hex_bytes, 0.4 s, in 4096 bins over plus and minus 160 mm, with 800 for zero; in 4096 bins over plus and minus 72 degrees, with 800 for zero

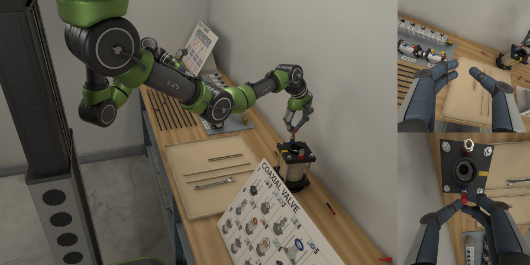R 369 689 1077, -3 100 -3, -95 -4 -31, 0, tips 0 -9 144, 12 12 147, -12 1 144. L -6 599 1299, 73 65 21, 42 -18 -89, 20, tips 0 19 145, 12 -18 147, -12 -18 147. Base. Camera 1780, 0 55 83, 100 -1 0

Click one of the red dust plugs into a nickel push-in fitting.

8007FF813800800800FFF800800800800800800800800800800800800800800800D85800800800800800800800800800800800800
